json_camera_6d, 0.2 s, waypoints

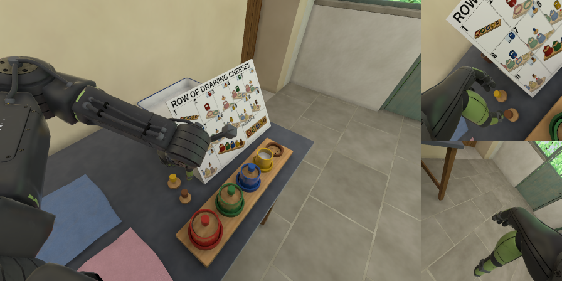R 582 362 181, 0 71 71, 31 -67 67, 96, tips 15 -12 123, 21 106 124, 4 106 125, -13 107 122, -28 104 102. L -76 78 548, 1 71 71, 49 61 -62, 50, tips 15 -14 124, 23 -79 126, 6 -79 125, -9 -40 66, -21 -39 60. Base. Head 18 45. Camera 575, 0 -71 -71
{"right": {"position": [0.582, 0.362, 0.181], "rotation": [-0.951, -0.220, 0.218, 0.310, -0.671, 0.673], "gripper": 0.096, "thumb": [0.015, -0.012, 0.123], "index": [0.021, 0.106, 0.124], "middle": [0.004, 0.106, 0.125], "ring": [-0.013, 0.107, 0.122], "little": [-0.028, 0.104, 0.102]}, "left": {"position": [-0.076, 0.078, 0.548], "rotation": [0.870, -0.353, 0.344, 0.493, 0.613, -0.617], "gripper": 0.050, "thumb": [0.015, -0.014, 0.124], "index": [0.023, -0.079, 0.126], "middle": [0.006, -0.079, 0.125], "ring": [-0.009, -0.040, 0.066], "little": [-0.021, -0.039, 0.060]}, "base": [0.000, 0.000, 0.000], "head": [0.315, 0.784]}

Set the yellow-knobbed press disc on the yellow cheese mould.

{"right": {"position": [0.582, 0.362, 0.181], "rotation": [-0.951, -0.220, 0.218, 0.310, -0.670, 0.674], "gripper": 0.096, "thumb": [0.015, -0.012, 0.123], "index": [0.021, 0.106, 0.124], "middle": [0.004, 0.106, 0.125], "ring": [-0.013, 0.107, 0.122], "little": [-0.028, 0.104, 0.102]}, "left": {"position": [-0.106, 0.084, 0.575], "rotation": [0.855, -0.366, 0.366, 0.518, 0.606, -0.603], "gripper": 0.050, "thumb": [0.015, -0.014, 0.124], "index": [0.024, -0.079, 0.126], "middle": [0.006, -0.079, 0.126], "ring": [-0.009, -0.040, 0.066], "little": [-0.021, -0.039, 0.060]}, "base": [0.000, 0.000, 0.000], "head": [0.314, 0.784]}
